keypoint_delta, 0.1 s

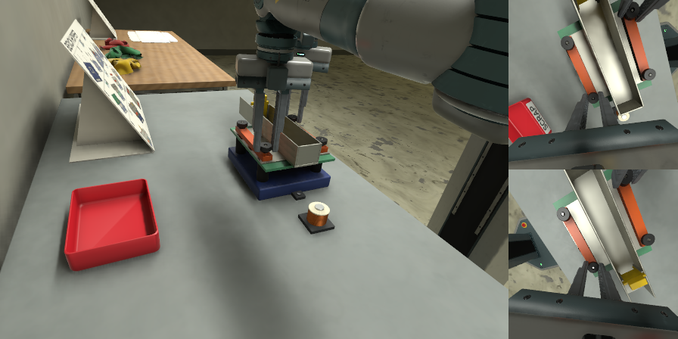R 116 262 711, 0 100 0, -97 0 23, 25. L 42 261 537, 0 100 0, 99 0 14, 25. Base. Camera 1175, 4 51 86, 100 -7 0

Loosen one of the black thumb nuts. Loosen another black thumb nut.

R500500498486500526513500475 L500500500478500518521500481 B500500500
